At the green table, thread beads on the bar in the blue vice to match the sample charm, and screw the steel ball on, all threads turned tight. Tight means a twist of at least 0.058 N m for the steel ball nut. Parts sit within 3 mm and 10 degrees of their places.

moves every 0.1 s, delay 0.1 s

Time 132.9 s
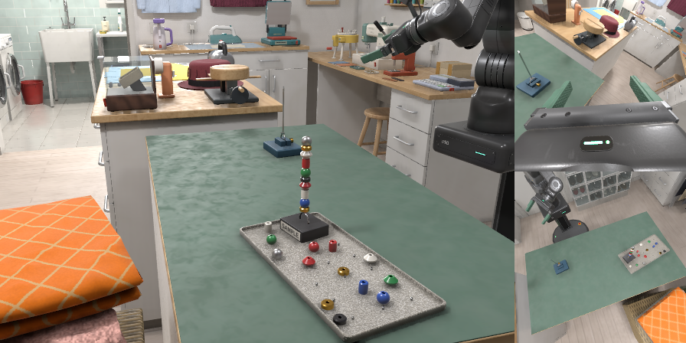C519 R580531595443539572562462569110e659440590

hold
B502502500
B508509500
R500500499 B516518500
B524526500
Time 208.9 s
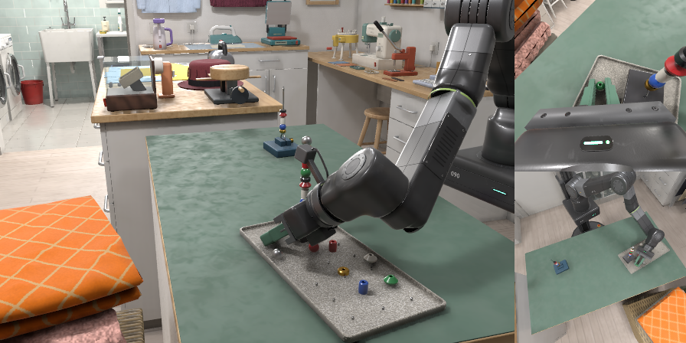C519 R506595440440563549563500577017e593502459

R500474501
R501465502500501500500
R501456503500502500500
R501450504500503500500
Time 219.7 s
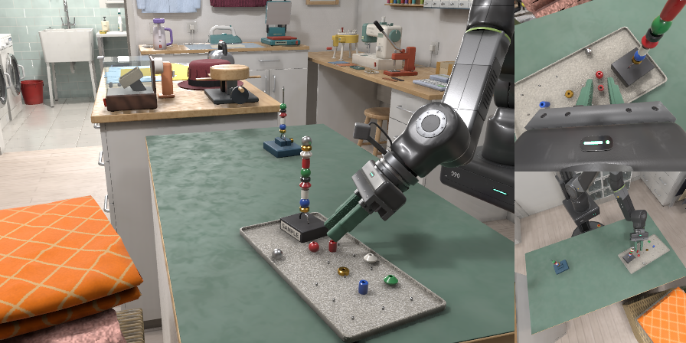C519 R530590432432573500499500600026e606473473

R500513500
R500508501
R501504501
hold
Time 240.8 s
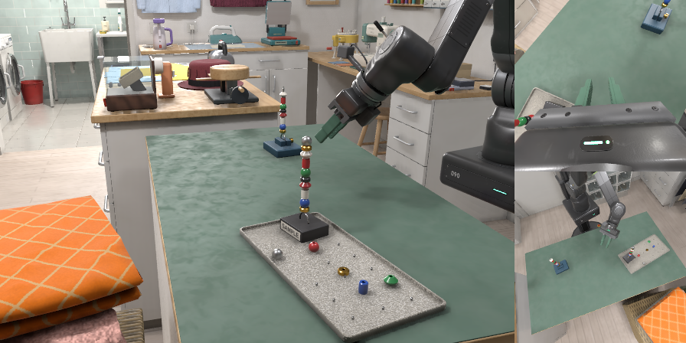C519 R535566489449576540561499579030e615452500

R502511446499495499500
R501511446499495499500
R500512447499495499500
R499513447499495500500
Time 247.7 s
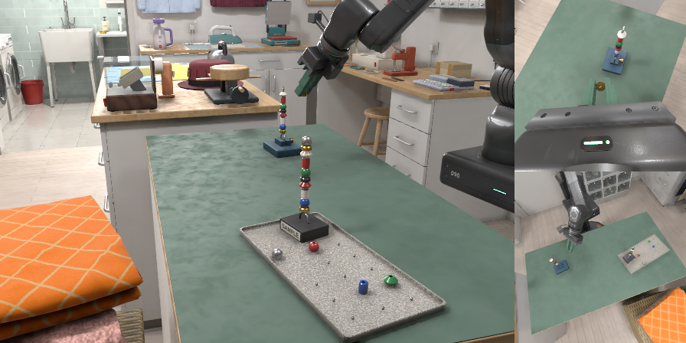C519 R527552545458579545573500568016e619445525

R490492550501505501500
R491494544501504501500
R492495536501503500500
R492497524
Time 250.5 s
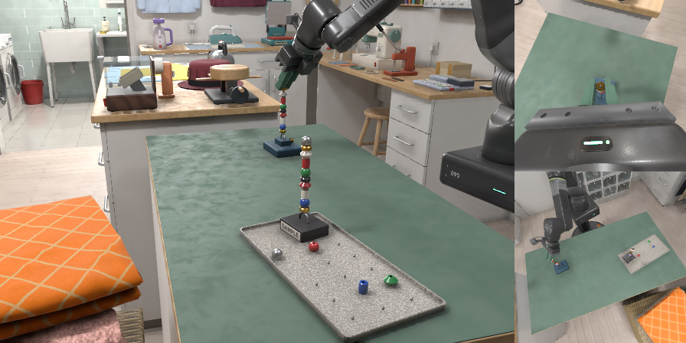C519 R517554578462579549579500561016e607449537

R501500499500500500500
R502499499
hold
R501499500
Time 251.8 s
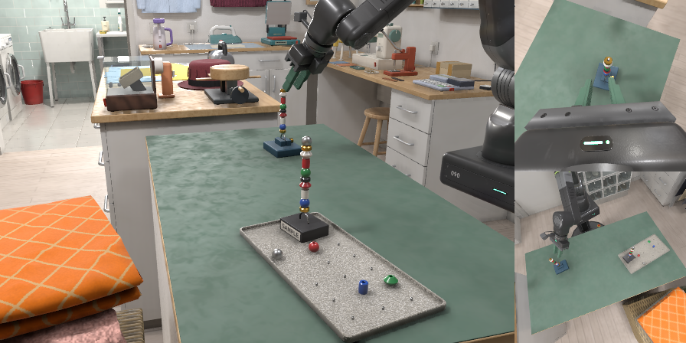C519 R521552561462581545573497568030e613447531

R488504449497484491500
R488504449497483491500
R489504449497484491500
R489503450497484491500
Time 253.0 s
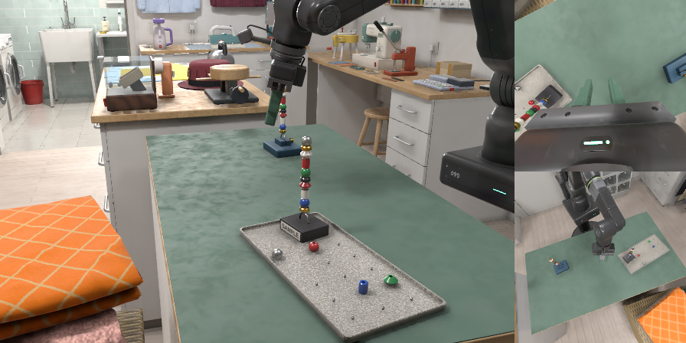C519 R506558494479597511504490599030e600458508

R492507447497484492500
R494510447498486492500
R496513448498487493500
R499516448498488494500
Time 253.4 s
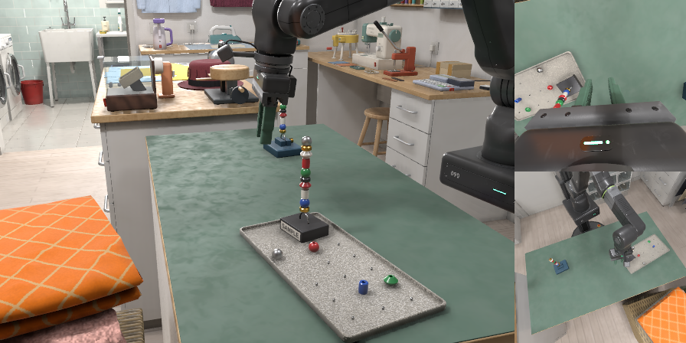C519 R503561473489599505483493598030e592468497

R501519449498490494500
R503522450498492495500
R505524452498494497500
R508526454498496498500
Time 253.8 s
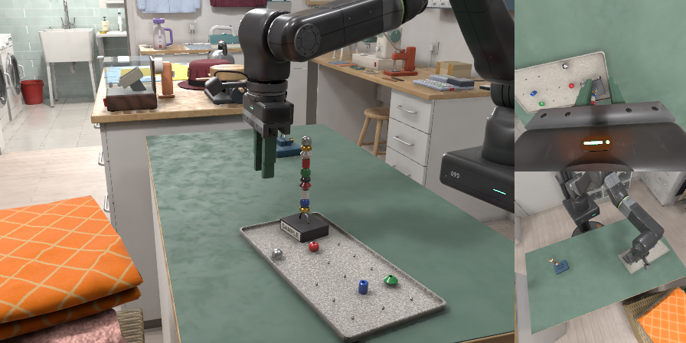C519 R504571448498600501466498594030e586481485

R509528457499497498500
R509527463499498499500
R509525471499499500500
R507519482
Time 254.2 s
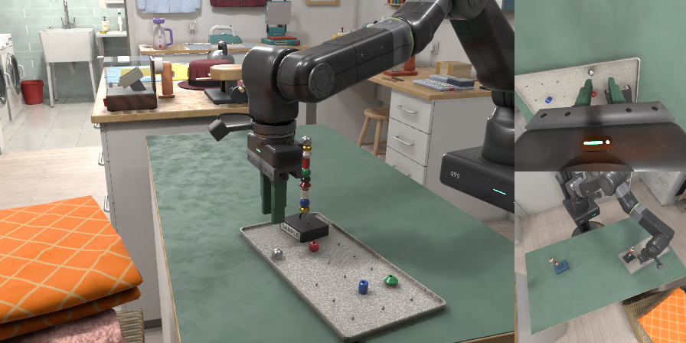C519 R508583430500600500462500593030e584493474

R504514492
R501509498
R500505500
hold
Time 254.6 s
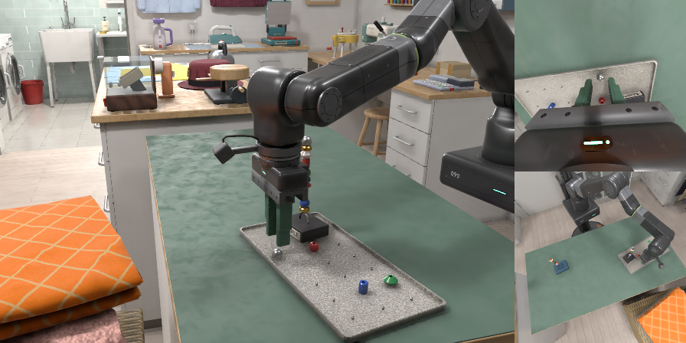C519 R509589426500600500462500593030e584498470

hold
R501499501
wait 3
R500499502
hold
hold
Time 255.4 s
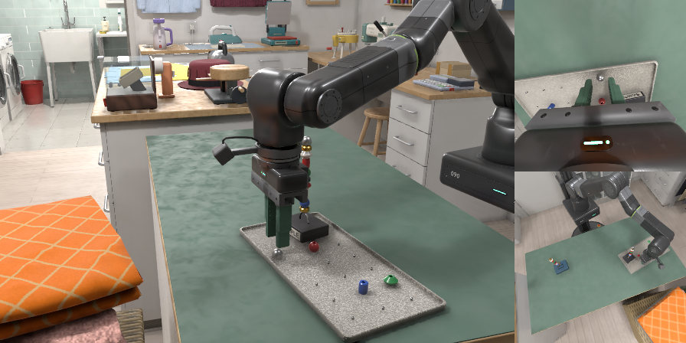C519 R509590426500600500462500593030e584498470

hold
R501503501
R501508501
R501513501
R501515501
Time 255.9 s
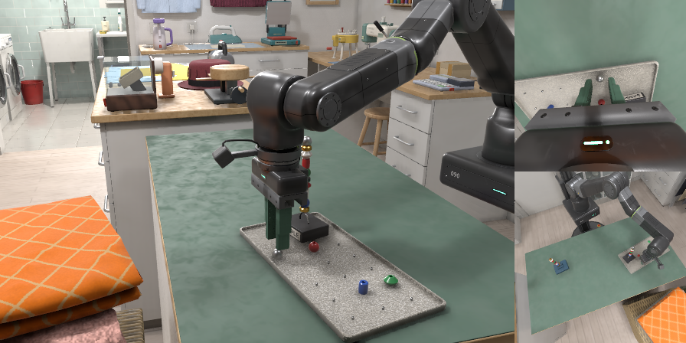C519 R509591426500600500462500593030e584499470

R501513501
R501508501
R501503501
hold
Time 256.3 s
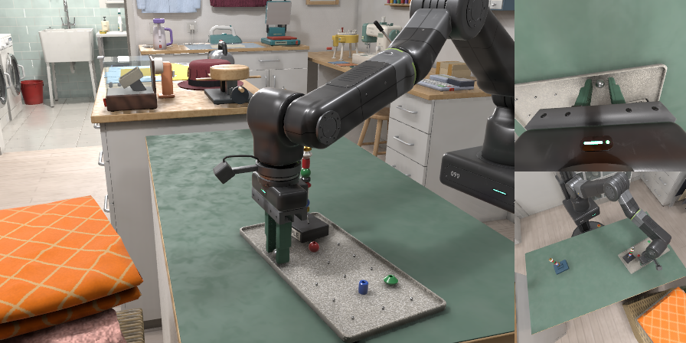C519 R509597426500600500462500593030e583502469

hold
R500499500500500500470
hold
R501500501
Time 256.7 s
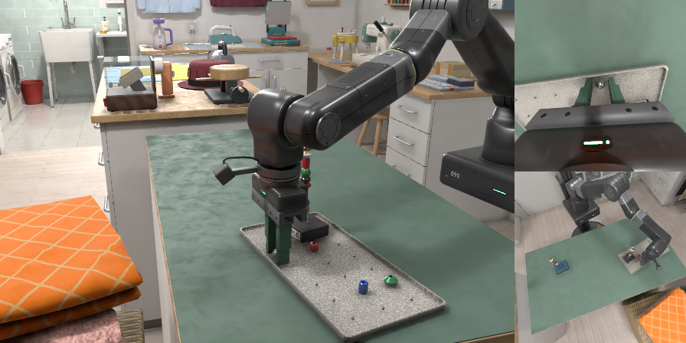C519 R509597426500600500462500593030e583502469

hold
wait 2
R501498501
R501494501
R500487501
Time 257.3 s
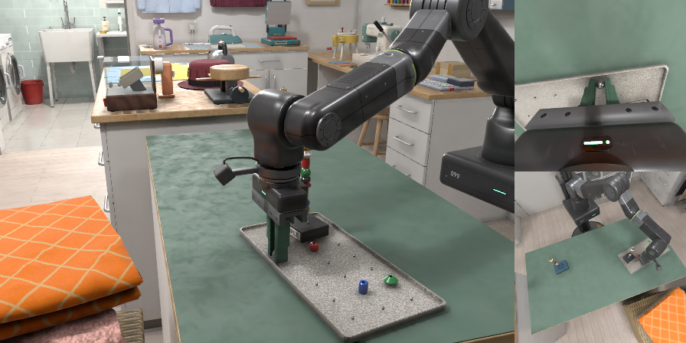C519 R509598426500600500462500593016e583502469

R499476503
R498468507500501500500
R495466519500503500500
R491467531500505500500
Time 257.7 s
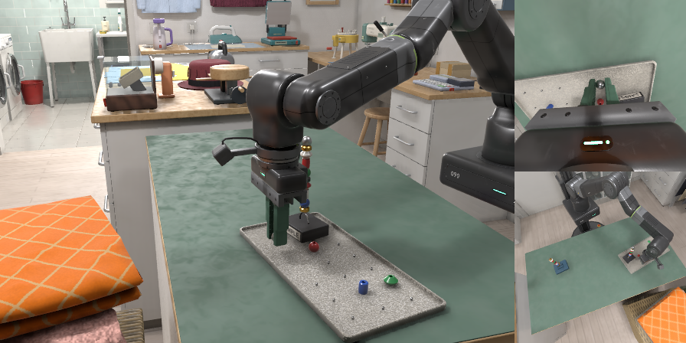C519 R508588427500600500463500593016e584497471

R489469539500507500500
R490470543500507500500
R492472545500507500500
R494473546500508500500
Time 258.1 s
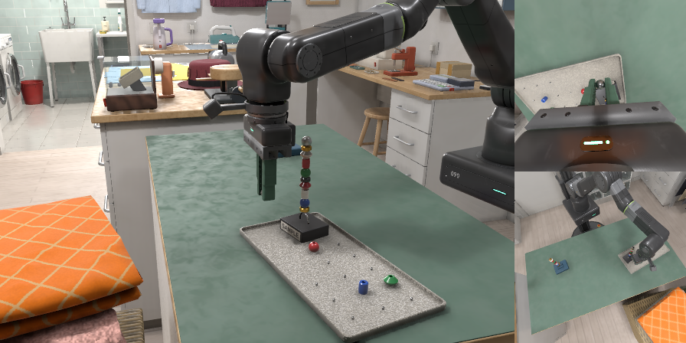C519 R504575443500600500471500596016e584487481

R496476547501508500500
R497477548501508500500
R499480549500508500500
R501482550500508500500
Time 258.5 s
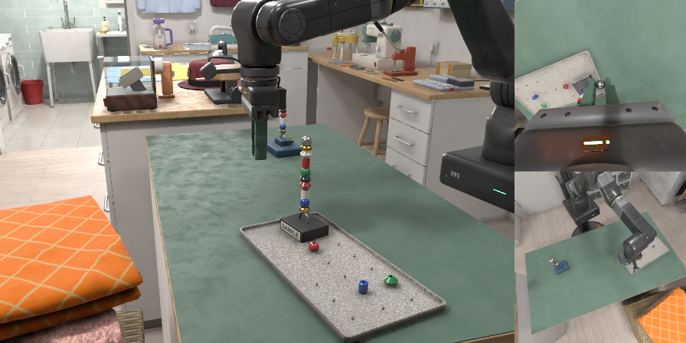C519 R501564463500600500483500599016e585477493

R503484551500508499500
R504485551501508499500
R506488551501508500500
R508490551500508500500
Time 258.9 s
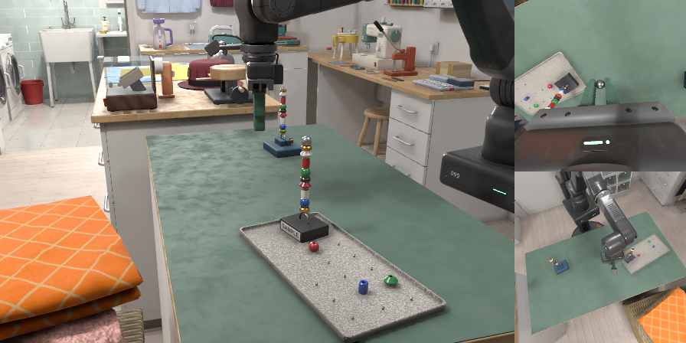C519 R502557486500600500496500600016e587468505

R509491551500508500500
R510493551501508500500
R511493551501507500500
R511493551500507500500
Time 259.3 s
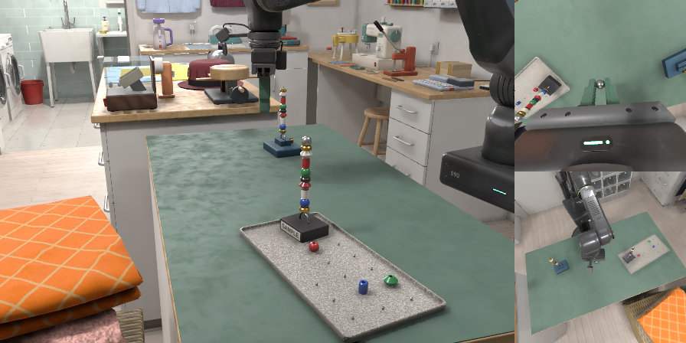C519 R505554508500600500508500600016e591462516

R511493551500508500500
R511494551501508500500
R511493551501508500500
R511493551500508500500
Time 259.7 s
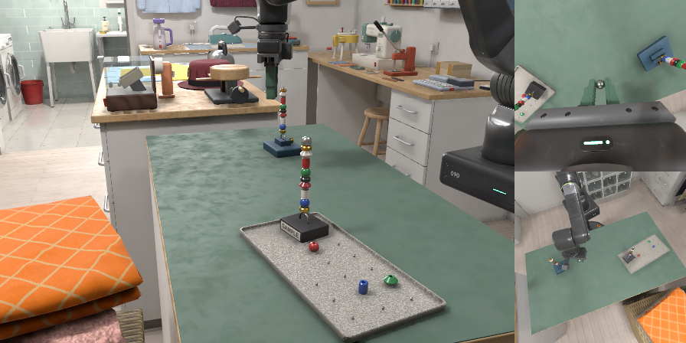C519 R509551531500600500520500598016e595457526

R511493551500508500500
R511493551501508500500
R511494551501508500500
R511494549500508500500
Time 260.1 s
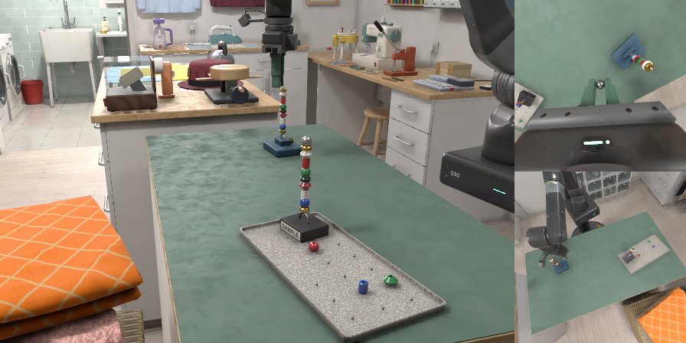C519 R513549554500600500532500595016e597455536

R509494543500507500500
R508495535501505500500
R506498524501503500500
R504501513500502500500
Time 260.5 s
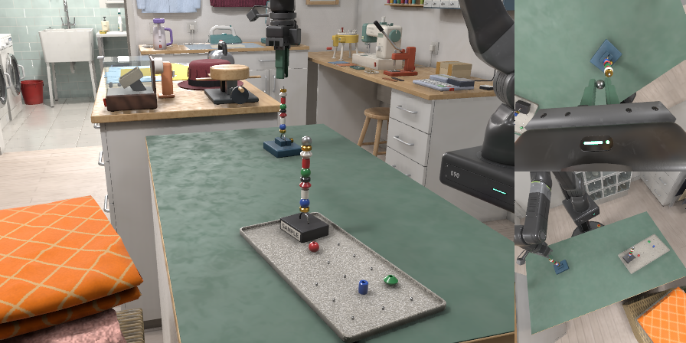C519 R517547573500600500541500591016e598455544

R502503505
R502503501
hold
hold
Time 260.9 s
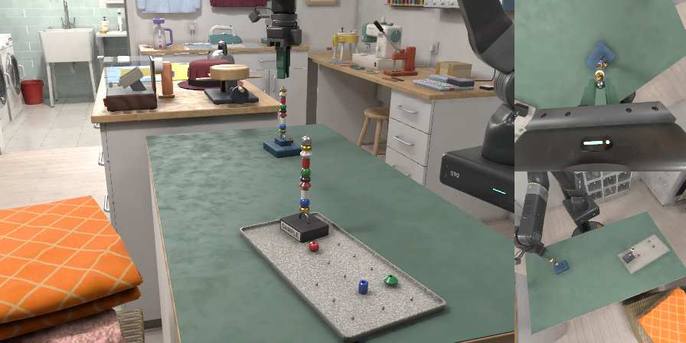C519 R517548577500600500543500590016e598456545

R501499500
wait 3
R502499498
hold
hold
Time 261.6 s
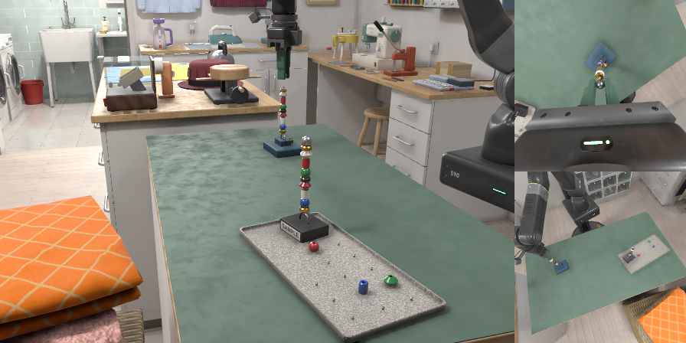C519 R518548577500600500543500590016e598456545

hold
R502503499
R502507499
R501509499
